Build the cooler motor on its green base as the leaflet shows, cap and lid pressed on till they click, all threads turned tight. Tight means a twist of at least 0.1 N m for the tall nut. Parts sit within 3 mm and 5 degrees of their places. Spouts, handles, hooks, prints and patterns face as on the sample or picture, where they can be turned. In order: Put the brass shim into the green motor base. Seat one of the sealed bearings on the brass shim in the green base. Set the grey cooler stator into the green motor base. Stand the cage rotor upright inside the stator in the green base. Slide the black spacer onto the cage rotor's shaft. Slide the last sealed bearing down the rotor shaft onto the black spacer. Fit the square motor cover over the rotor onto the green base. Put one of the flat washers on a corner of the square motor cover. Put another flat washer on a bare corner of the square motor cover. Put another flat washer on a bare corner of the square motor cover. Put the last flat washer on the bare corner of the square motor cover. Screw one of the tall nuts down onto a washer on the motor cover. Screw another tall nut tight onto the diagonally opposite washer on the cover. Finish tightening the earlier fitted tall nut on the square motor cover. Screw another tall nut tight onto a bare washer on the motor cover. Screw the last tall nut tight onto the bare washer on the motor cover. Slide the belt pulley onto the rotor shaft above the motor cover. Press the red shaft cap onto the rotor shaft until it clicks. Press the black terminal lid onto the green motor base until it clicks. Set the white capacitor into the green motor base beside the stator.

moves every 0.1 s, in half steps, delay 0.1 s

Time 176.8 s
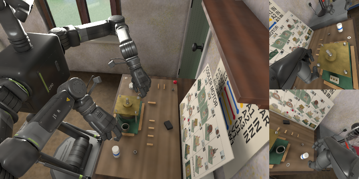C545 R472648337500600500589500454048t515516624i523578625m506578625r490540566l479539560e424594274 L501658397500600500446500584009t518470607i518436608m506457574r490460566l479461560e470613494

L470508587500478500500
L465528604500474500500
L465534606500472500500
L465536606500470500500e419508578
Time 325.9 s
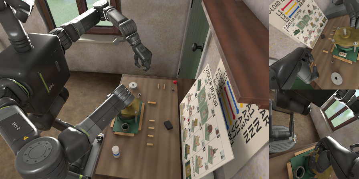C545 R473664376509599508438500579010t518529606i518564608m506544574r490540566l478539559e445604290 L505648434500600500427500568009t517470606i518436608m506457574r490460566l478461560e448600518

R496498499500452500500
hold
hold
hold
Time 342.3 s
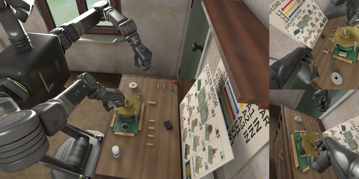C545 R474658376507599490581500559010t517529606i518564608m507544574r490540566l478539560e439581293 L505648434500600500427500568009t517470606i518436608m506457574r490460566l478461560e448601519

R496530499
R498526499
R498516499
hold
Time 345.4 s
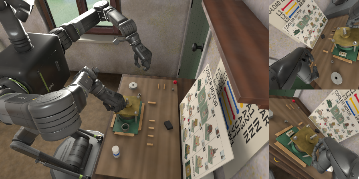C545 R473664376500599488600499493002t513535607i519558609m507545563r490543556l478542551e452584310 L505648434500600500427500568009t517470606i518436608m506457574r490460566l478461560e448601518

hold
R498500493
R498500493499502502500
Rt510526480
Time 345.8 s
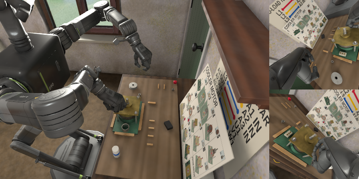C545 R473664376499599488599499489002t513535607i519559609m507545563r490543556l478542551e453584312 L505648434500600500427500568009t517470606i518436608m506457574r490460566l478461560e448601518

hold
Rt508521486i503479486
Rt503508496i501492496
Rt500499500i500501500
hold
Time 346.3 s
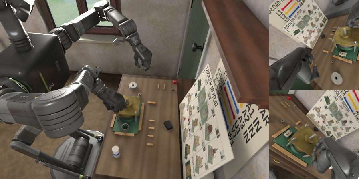C545 R473664376499599488599500489002t513535607i520558609m507545563r490543556l478542551e453584312 L505648434500600500427500568009t517470606i518436608m506457574r490460566l478461560e448601518

Rt499498500i499502500
Rt499497500i499503500
Rt500494500i499505500m500499502r500499501l500499501
Rt503496500i499505499m500499505r500499502
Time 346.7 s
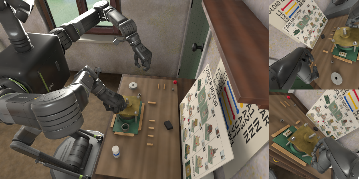C545 R473664375498599488599500488007t512532607i519561609m507545563r490543556l478542551e453584311 L505648434500600500427500568009t517470606i518436608m506457574r490460566l478461560e448601518

Rt504498500i499502499m500498507r500498506l501498505
Rt504501500m500499507r500499504l501499504
R498496499m499500506r500498507
R499486498r500499505l501498503
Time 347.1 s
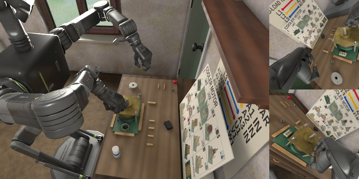C545 R473664376498599488599500488010t516529607i518565608m507543570r490541560l479540555e453584312 L505648434500600500427500568009t517470606i518436608m506457574r490460566l478461560e448601518

R499476498m500500503l501499503
R499468498r500500502
R496470499m500500501
R498480499l500500501
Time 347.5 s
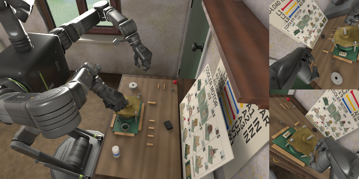C545 R473660376498599488599500488009t517530607i518564608m507543574r490540565l479539558e452582311 L505648434500600500427500568009t517470606i518436608m506457574r490460566l478461560e448601518

Rl500500501
hold
hold
R497502497500486500500
R497504497500472500500e488502476
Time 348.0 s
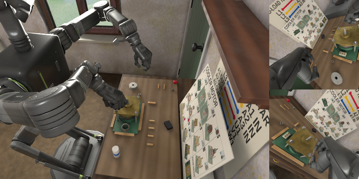C545 R473658376498599488599500488009t517530607i518564608m506543574r490540566l479539559e451581310 L505648434500600500427500568009t517470606i518436608m506457574r490460566l478461560e448601519

R497508497502462501500
R499508498502462499500
R498508499500462500500
R498510499500464500500
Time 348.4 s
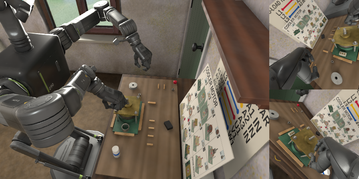C545 R473660376501599488599500510009t517530607i518564608m506543574r490540566l479539559e449583304 L505648434500600500427500568009t517470606i518436608m506457574r490460566l478461560e448601518

R498516499500474500500e492510479
R497522497500486500500e499512489
R496516499500494500500e503510497
Re502508499
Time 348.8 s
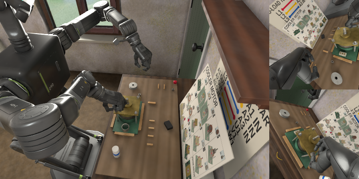C545 R473663376503599488596500529009t517530607i518564608m506543574r490540566l479539559e447585300 L505648434500600500427500568009t517470606i518436608m506457574r490460566l478461560e448601519

R499500498
hold
hold
Rt500505500i500495500
hold
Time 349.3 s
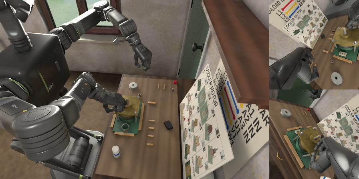C545 R473664376503599488596501530009t517530607i518564608m506543574r490540566l479539559e447586300 L505648434500600500427500568009t517470606i518436608m506457574r490460566l478461560e448601519

Ri500495500
Rt501498500i501495500
Ri501495500
Rt501502497i501495497
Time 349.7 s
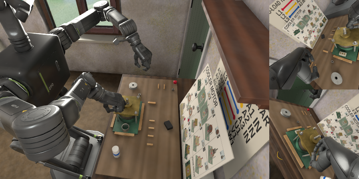C545 R473664376503599488596500529003t517533607i518560608m506543574r490540566l479539559e447586300 L505648434500600500427500568009t517470606i518436608m506457574r490460566l478461560e448601519

Rt501514492i502487491m500500498r500501498l500501498
Rt503524485i505480483m500500497r500500497
Rt503525484i503478482m500500497l501500497
Rt504526483i499477483m500500497r500500497l501501498
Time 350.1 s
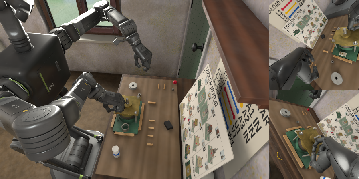C545 R474664376503599488596500529001t518534606i525556607m506543572r490541564l479539558e447586300 L505648434500600500427500568009t517470606i518436608m506457574r490460566l478461560e448601519

Ri503476481m500500497r500500497l501501498
Rt506526482m500500497l500500498
R500500494500524500500t506526481i505475480m500500497r500500497l500500498
R500500494500566500500e534494562
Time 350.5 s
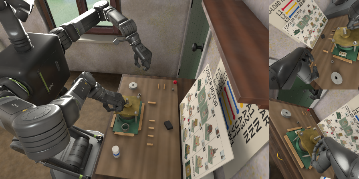C545 R473664376503599488595500530001t516534607i519558608m506543569r490540561l479540555e447586300 L505648434500600500427500568009t517470606i518436608m506457574r490460566l478461560e448601518

R500500494500600500500m500500497r500501497l500501498
R500500494498614499500e547502595
R498500491498594499500t509526480m500500497l500501498
R497500489498552499500t511526480m500501498r499501498
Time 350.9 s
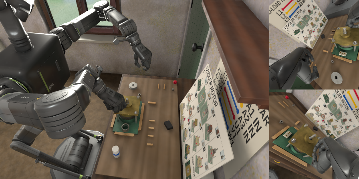C545 R474664377496599489597501475001t512535607i519557608m506543565r491541558l479541553e455586314 L505648435500600500427500568009t517470606i518436608m506457574r490460566l478461560e448601518

hold
hold
Rt511527479i505477482m500501499r500502499
Rt509521485i503482487r500501500
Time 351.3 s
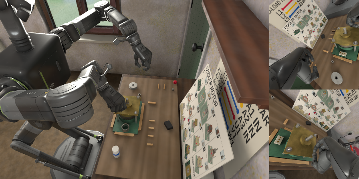C545 R474664377494599490589501454001t512534607i520556608m506544563r490542556l478541551e457587319 L505648434500600500427500568009t517470606i518436608m506457574r490460566l478461560e448601518

Rt500508496i501493496
Rt494499500i500501500m500499501r500499500
Rt494497500i500502500
Rt494497500i500503500
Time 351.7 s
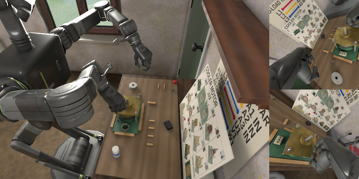C545 R474664377494599490589500454000t519535607i520555608m506545563r490542556l478541551e457587319 L505649434500600500427500568009t517470606i518436608m506457574r490460566l478461560e448601518

Rt497497500i500503500
Rt499495500i499506500m500500501r500499502l500499501
Rt503495500i499507500m500499506l501498503
Rt504498500i499504500m500500506r500499505l500498505
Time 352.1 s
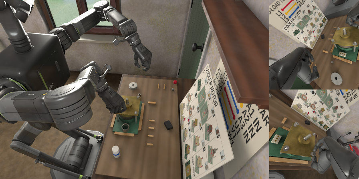C545 R473664375494599489589500454007t512530607i519561608m506544564r490541557l478541551e457587319 L505648434500600500427500568009t517470606i518436608m506457574r490460566l478461560e448601518

Rt504501500i499501500m500500506
Rm500500505
Rt501502499m500500504r500500502l501500502
R499496498m500500503r500500502
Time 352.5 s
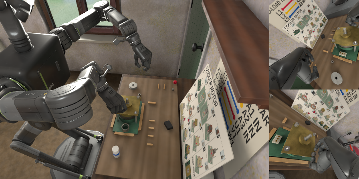C545 R473664375494599489589500454011t516528607i518565608m506543570r490540561l478539556e457587319 L505648434500600500427500568009t517470606i518436608m506457574r490460566l478461560e448601518

R498486499r500500502l501500502
R498474499r500500502l500500502
R496468499r500500502
R497470497r500500502
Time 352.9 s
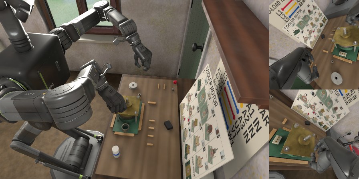C545 R473662376494599489589500454009t517530606i518565608m506543574r490540564l479539558e456586319 L505648434500600500427500568009t517470606i518436608m506457574r490460566l478461560e448601518

R499480498
hold
hold
hold
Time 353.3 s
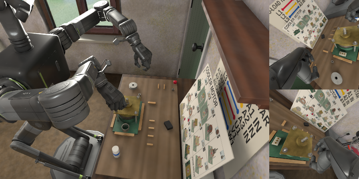C545 R473658376494599489589500454009t517530606i518565608m506543574r490540566l479539559e455584318 L505648434500600500427500568009t517470606i518436608m506457574r490460566l478461560e448601518

R498478493501500498500 L497488497501490498500
R497460480502498499500 L496478493502482499500
R498450451505492497500 L494472484502472499500
R500458423505486497500e441480401 L493478473502466499500
